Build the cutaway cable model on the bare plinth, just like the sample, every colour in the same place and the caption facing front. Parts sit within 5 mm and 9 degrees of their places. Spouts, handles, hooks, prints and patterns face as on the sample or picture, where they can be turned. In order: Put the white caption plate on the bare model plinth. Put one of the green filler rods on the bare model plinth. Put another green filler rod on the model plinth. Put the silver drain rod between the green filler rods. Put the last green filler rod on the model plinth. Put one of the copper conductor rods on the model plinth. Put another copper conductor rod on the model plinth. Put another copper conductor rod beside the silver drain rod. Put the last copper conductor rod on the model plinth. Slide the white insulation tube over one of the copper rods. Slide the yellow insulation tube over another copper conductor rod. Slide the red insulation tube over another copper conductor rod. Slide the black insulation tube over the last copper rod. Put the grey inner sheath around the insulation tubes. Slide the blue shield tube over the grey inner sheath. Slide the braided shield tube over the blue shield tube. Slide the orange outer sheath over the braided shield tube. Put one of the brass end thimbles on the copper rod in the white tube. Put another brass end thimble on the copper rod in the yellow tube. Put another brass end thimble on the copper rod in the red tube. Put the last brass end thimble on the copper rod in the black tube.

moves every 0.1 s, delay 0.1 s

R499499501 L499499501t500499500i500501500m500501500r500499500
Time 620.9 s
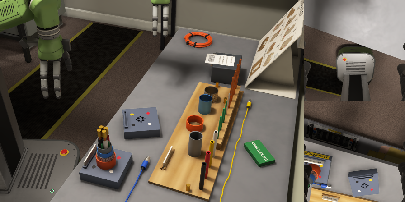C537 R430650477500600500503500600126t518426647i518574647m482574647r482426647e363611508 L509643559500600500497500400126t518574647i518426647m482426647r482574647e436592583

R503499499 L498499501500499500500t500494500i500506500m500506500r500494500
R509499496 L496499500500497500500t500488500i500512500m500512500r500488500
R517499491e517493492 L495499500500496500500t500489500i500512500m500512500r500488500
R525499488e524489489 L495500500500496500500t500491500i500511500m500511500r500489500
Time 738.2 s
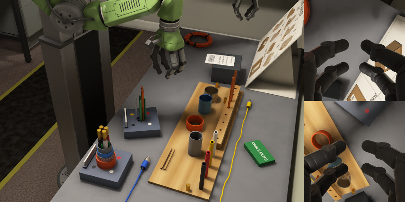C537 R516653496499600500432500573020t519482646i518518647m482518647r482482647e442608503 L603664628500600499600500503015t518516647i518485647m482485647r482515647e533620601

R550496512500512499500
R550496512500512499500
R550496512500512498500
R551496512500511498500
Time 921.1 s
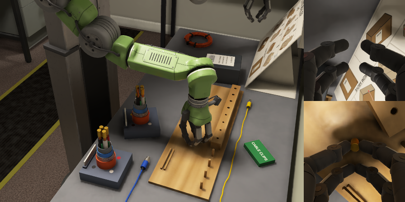C537 R535695460500600500557500418008t519489647i518513647m482507646r482494646e463617484 L611659612500600500600500502015t518516647i518485647m482485647r482515647e542619587

R498489500500498500500
R497483500500495500500t500504498
R495480500500491500500
R494481501500487500500
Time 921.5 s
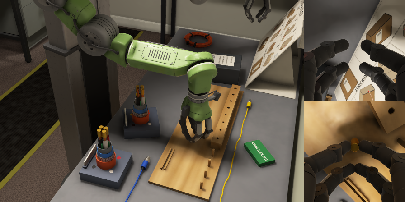C537 R534690460500600500561500421008t519489647i518513647m482507646r482494646e462616485 L611659612500600500600500502015t518516647i518485647m482485647r482515647e542619587

R493485501500483500500
R492488501500481500500
R492489502500480500500
R492490502500480500500
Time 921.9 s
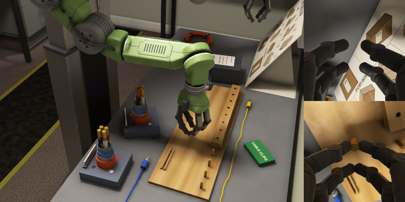C537 R532684461500600500579500438008t519489647i518513647m482507646r482494646e459615486 L611659612500600500600500502015t518516647i518485647m482485647r482515647e542619587

R492490502500481500500
R492490502500481500500
R491491503500480500500
R492491503500480500500
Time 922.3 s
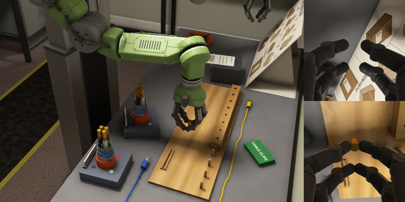C537 R529680462501600500593499463008t519489647i518513647m482507646r482494646e456615487 L611659612500600500600500502015t518516647i518485647m482485647r482515647e542619587

R492491503500481501500
R493490504500481501500
R493490504500480500500
R492491503501480500500
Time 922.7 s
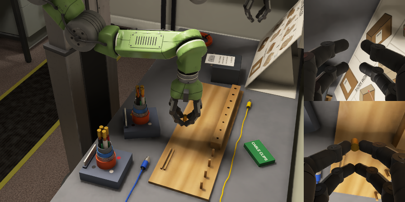C537 R526676464500600500600500491008t519489647i518513647m482507646r482494646e453614488 L611659612500600500600500502015t518516647i518485647m482485647r482515647e542619587

R492491504501481500500
R492490504500481500500e495503502 Le500499500
R492491504500481500500
R493491505500480500500
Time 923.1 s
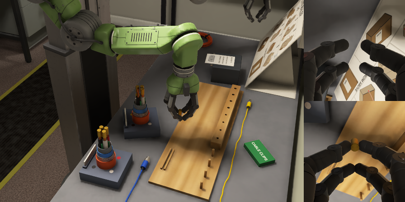C537 R523672465501600500598499520008t519489647i518513647m482507646r482494646e450614489 L611659612500600500600500502015t518516647i518485647m482485647r482515647e542619587

R492491505500480500500
R492490505500480500500
R492490505500481501500
R492491505500481501500
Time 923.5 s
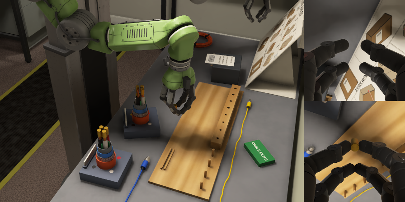C537 R520668468500600500588500548008t519489647i518513647m482507646r482494646e447614490 L611659612500600500600500502015t518516647i518485647m482485647r482515647e542619586

R492491506500481500500
R491491506500480500500
R492490506501480500500
R491490506501481500500
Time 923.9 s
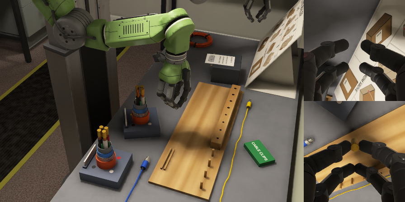C537 R517664470500600500571500571008t519489647i518513647m482507646r482494646e444614490 L611659612500600500600500502015t518516647i518485647m482485647r482515647e542619586

R491491506500481500500
R491491506500480500500
R491490506500480500500
R490491507500481500500
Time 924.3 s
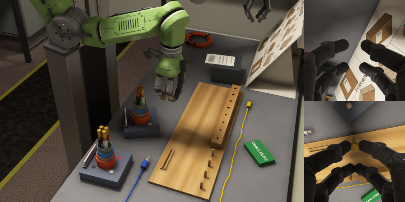C537 R515661473500600500551500586008t519489647i518513647m482507646r482494646e441613491 L611659612500600500600500502015t518516647i518485647m482485647r482515647e542619586

R490491507500481500500
R490491507500480501500
R490490506500480501500
R490491506500481500500
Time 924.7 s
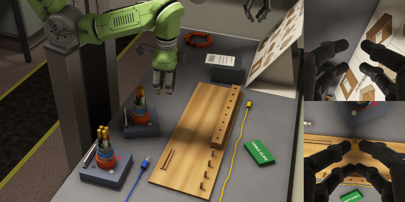C537 R511657476500600500524500597008t519489647i518513647m482507646r482494646e438612492 L611659612500600500600500502015t518516647i518485647m482485647r482515647e542619586

R490491507501481500500
R489491507501480500500
R489492507500480500500e493500500
R488494507500481500500e492502500 Le501500500
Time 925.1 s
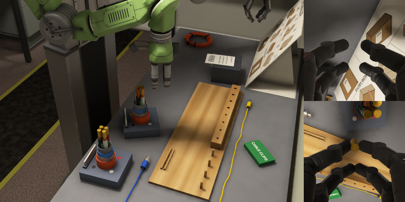C537 R507653479500600500496500600008t519489647i518513647m482507646r482494646e434611492 L611659612500600500600500502015t518516647i518485647m482485647r482515647e542619586

R489494507500481500500
R488495507500481500500
R488497507500480501500
R488498506500480501500
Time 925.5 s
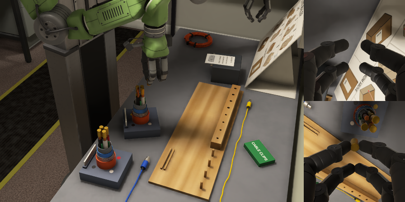C537 R502651482500600500464500593008t519489647i518513647m482507646r482494646e430611492 L611659612500600500600500502015t518516647i518485647m482485647r482515647e542619586

R488499506500480500500
R487500506501481500500
R487501506501482500500
R488503505500483500500
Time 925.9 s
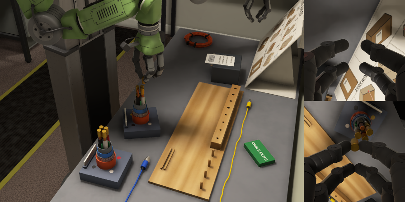C537 R498650485500600500442500581008t519489647i518513647m482507646r482494646e425611492 L611659612500600500600500502015t518516647i518485647m482485647r482515647e542619587

R490505504500485500500
R492505504500487500500
R493504503500491500500
R495503501500495500500
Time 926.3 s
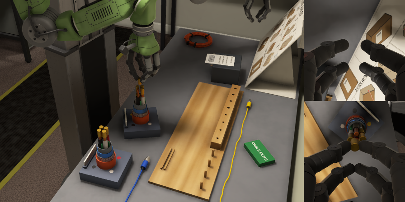C537 R494652487500600500424500565008t519489647i518513647m482507646r482494646e421613491 L611659612500600500600500502015t518516647i518485647m482485647r482515647e542619587

R497502500
R498501500500499500500
hold
R498500500500499500500
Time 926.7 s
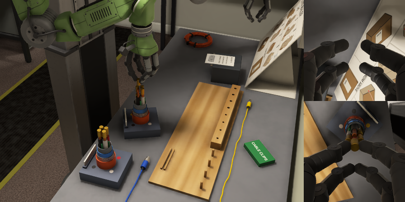C537 R494653487500600500422500562008t519489647i518513647m482507646r482494646e420613491 L611659612500600500600500502015t518516647i518485647m482485647r482515647e542619587

hold
hold
hold
R498503498
R497507497
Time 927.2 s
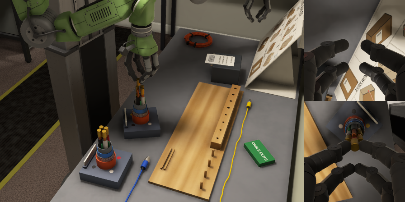C537 R493653487500600500421500562008t519489647i518513647m482507646r482494646e420613491 L611659612500600500600500502015t518516647i518485647m482485647r482515647e542619587

R497508498
R498507499
R498507499
R498507499
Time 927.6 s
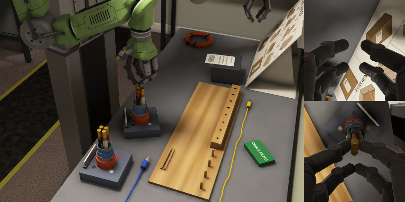C537 R493656487500600500421500562008t519489647i518513647m482507646r482494646e419615492 L611659612500600500600500502015t518516647i518485647m482485647r482515647e542619587

R498506498
R497505498
R497505499
R498506499
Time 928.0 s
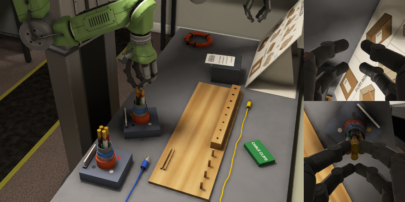C537 R493659486500600500421500562008t519489647i518513647m482507646r482494646e418616492 L611659612500600500600500502015t518516647i518485647m482485647r482515647e542619587

R499506499
R499505499
R499503500
hold
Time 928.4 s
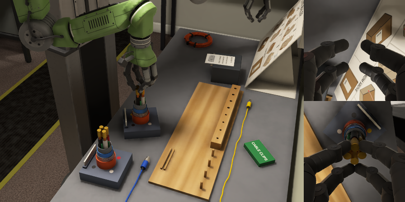C537 R492661486500600500421500562008t519489647i518513647m482507646r482494646e418617492 L611659612500600500600500502015t518516647i518485647m482485647r482515647e542619587

R498500500
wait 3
Rt500502499i500497499m500498499r500502499
Rt500499500i500499500m500499500r500501500
Ri500501500m500501500r500499500
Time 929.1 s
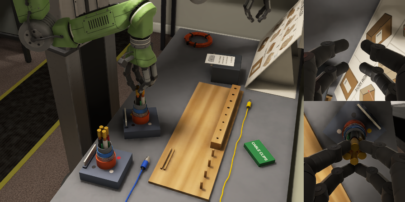C537 R492662486500600500421500562008t519489647i518513647m482507646r482493646e418617492 L611659612500600500600500502015t518516647i518485647m482485647r482515647e542619587

Rt500499500i500502500m500502500r500498500
Rt500498500i500503500m500503500r500497500
Rt500497500i500503500m500503500r500497500
Rt500492500i500508500m500511500r500489500
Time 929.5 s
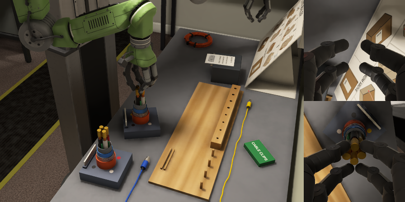C537 R492662486500600500421500562013t519487647i518516647m482509646r482491646e418617492 L611659612500600500600500502015t518516647i518485647m482485647r482515647e542619587

Rt500487500i500512500m500516500r500484500
Rt500485500i500515499m500519500r500481500
Ri500510499
Ri500505500
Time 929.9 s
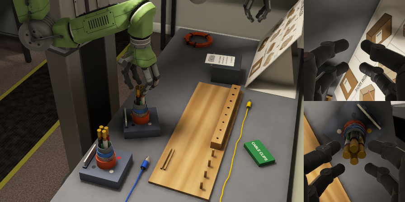C537 R492662486500600500421500562040t519472647i518528647m482525647r482475646e418617492 L611659612500600500600500502015t518516647i518485647m482485647r482515647e542619587

Ri500501500
hold
hold
R499497499
R499493499
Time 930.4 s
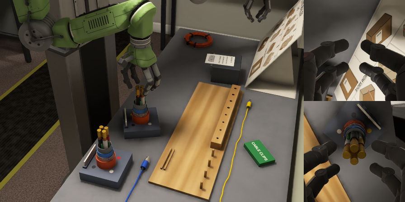C537 R492662486500600500421500562045t519469647i518531647m482530647r482470646e418617492 L611659612500600500600500502015t518516647i518485647m482485647r482515647e542619587

R498487500500501500500
R497482501500504500500e502494500
R496481502500509500500e500494499
R494484502500513500500
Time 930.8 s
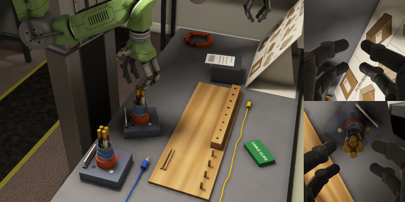C537 R492655486500600500424500565045t519469647i518531647m482530647r482470646e418615492 L611659612500600500600500502015t518516647i518485647m482485647r482515647e542619587

R493489502500516500500
R492492503500519500500
R491494503500520500500
R491495503501520500500
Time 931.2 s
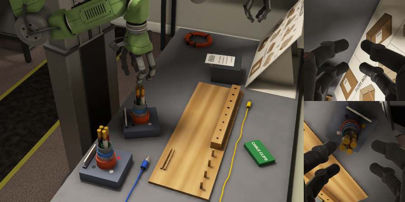C537 R490651488500600500442500582045t519469647i518531647m482530647r482470646e417611491 L611659612500600500600500502015t518516647i518485647m482485647r482515647e542618586

R491496503501520500500
R491496503500520500500
R491496503500519500500e491495497
R491496503500519500500e492497497
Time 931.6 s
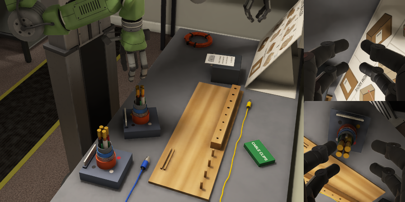C537 R486649489500600500468500595045t519469647i518531647m482530646r482470646e413607491 L611659612500600500600500502015t518516647i518485647m482485647r482515647e542618586

R490496503500519500500e492498497
R490496502500520500500e492498497
R490496502500520500500e492498497
R490496503500519500500e492498497
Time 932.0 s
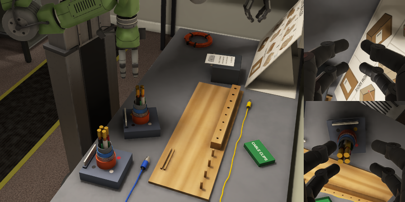C537 R483647490500600500497500600045t519469647i518531647m482530647r482470646e409606489 L611659612500600500600500502015t518516647i518485647m482485647r482515647e542619587

R489496503500519500500e491496496
R489496503500520500500
R489496503500520500500
R489496503500519500500
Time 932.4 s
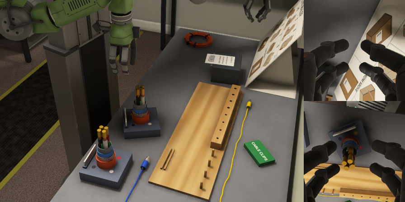C537 R479646491500600500522500598045t519469647i518531647m482530647r482470646e405605487 L611659612500600500600500502015t518516647i518485647m482485647r482515647e542619587

R490496502501518500500
R491497501501516500500
R493498502500512500500
R494498502500508500500
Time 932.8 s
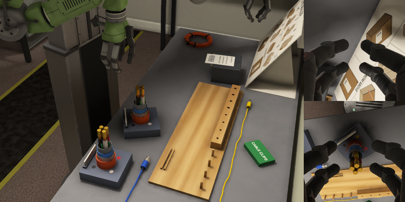C537 R475644493500600500548500587045t519469647i518531647m482530647r482470646e402605486 L611659612500600500600500502015t518516647i518485647m482485647r482515647e542619587

R496499500500505500500
R497499500500503500500
R498499500500502500500
hold
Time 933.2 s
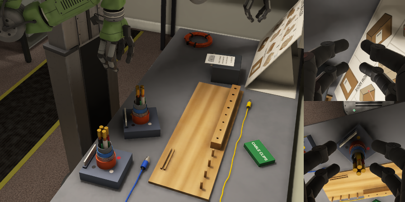C537 R474644493500600500554500584045t519469647i518531647m482530647r482470646e401605484 L611659612500600500600500502015t518516647i518485647m482485647r482515647e542619587

R499500499500501500500
R498500500500501500500
R498500500500501500500
hold
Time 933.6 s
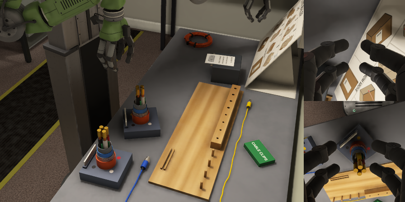C537 R474644493500600500556500583045t519469647i518531647m482530646r482470646e401605484 L611659612500600500600500502015t518516647i518485647m482485647r482515647e542619587

hold
Lt500505500i500495500m500495500r500505500
Lt500511500i500489500m500489500r500511500
Lt500514500i500486500m500486500r500514500
hold
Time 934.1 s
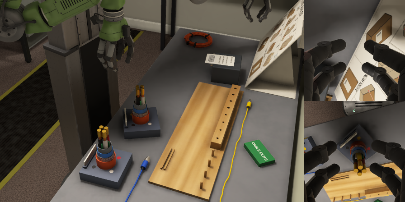C537 R474644493500600500556500583045t519469647i518531647m482530647r482470646e401605484 L611659612500600500600500502024t518520647i518481647m482481647r482519647e542619587

hold
hold
hold
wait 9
L500497500
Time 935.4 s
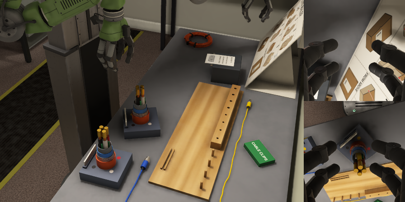C537 R474644493500600500556500583045t519469647i518531647m482530647r482470646e401605484 L611659612500600500600500502044t518530647i518470647m482470647r482530647e542619587

hold
hold
hold
hold
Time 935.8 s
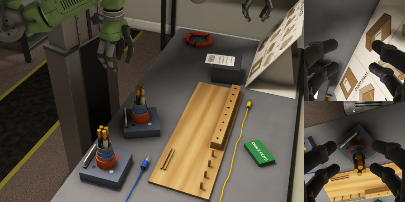C537 R474644493500600500556500583045t519469647i518531647m482530647r482470646e401605484 L611659612500600500600500502044t518530647i518470647m482470647r482530647e542619587

hold
hold
hold
hold
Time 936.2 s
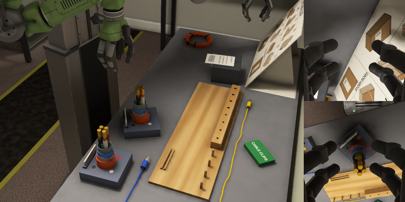C537 R474644493500600500556500583045t519469647i518531647m482530647r482470646e401605484 L611659612500600500600500502044t518530647i518470647m482470647r482530647e542619587

hold
hold
hold
hold
